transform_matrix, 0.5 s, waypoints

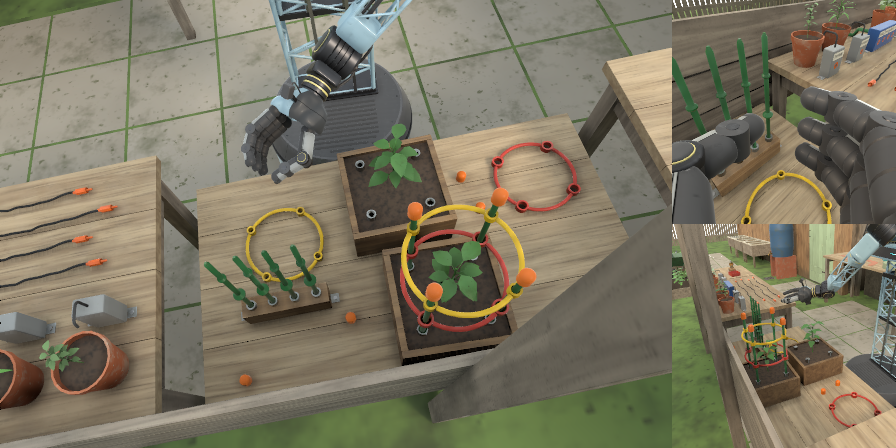R 717 -129 374, 74 -61 -28, -64 -76 -2, 31, tips 0 -31 175, 30 23 178, 0 23 178, -30 23 178. Base. Camera 1237 57 1158, -43 -6 -90, 8 99 -11
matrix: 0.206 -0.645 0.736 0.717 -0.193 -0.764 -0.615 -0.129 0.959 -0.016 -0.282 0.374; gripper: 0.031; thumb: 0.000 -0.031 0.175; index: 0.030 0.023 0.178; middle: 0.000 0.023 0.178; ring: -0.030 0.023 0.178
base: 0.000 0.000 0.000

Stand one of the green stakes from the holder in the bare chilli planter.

matrix: 0.003 -0.177 0.984 0.798 0.010 -0.984 -0.177 -0.060 1.000 0.011 -0.001 0.343; gripper: 0.028; thumb: 0.000 -0.027 0.176; index: 0.030 0.025 0.178; middle: 0.000 0.025 0.178; ring: -0.030 0.025 0.178
